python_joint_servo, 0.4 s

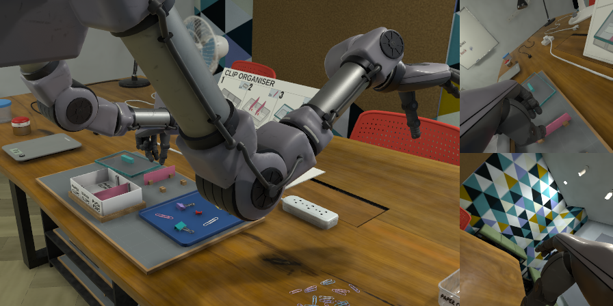R joints 25 0 95 150 55 -160, 691 -244 336, 47 -32 -82, 79 -27 55, 96, tips 15 -12 123, 26 105 124, 5 106 125, -16 106 122, -40 102 103. L joints 23 7 54 -32 -78 95, 512 445 80, 0 0 -100, 0 -100 0, 20, tips 15 -29 124, 22 -65 125, 5 -65 125, -11 -40 66, -27 -38 59. Torso joints 566. Base. Camera -163 -626 589, 62 70 -37, 75 -66 0
right.servo_j([0.436, -0.002, 1.658, 2.611, 0.960, -2.793])
right.gripper.move(0.096)
right.move_thumb(0.015, -0.012, 0.123)
right.move_index(0.026, 0.105, 0.124)
right.move_middle(0.005, 0.106, 0.125)
right.move_ring(-0.016, 0.106, 0.122)
right.move_little(-0.040, 0.102, 0.103)
left.servo_j([0.394, 0.122, 0.949, -0.550, -1.353, 1.651])
left.gripper.move(0.020)
left.move_thumb(0.015, -0.029, 0.124)
left.move_index(0.022, -0.065, 0.125)
left.move_middle(0.005, -0.065, 0.125)
left.move_ring(-0.011, -0.040, 0.066)
left.move_little(-0.027, -0.038, 0.059)
torso.move(0.566)
base.move(0.000, 0.000, 0.000)

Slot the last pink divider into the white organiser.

left.servo_j([0.396, 0.119, 0.933, -0.556, -1.338, 1.661])
left.move_thumb(0.015, -0.030, 0.124)
left.move_index(0.022, -0.064, 0.125)
left.move_middle(0.005, -0.064, 0.125)
left.move_ring(-0.012, -0.040, 0.065)
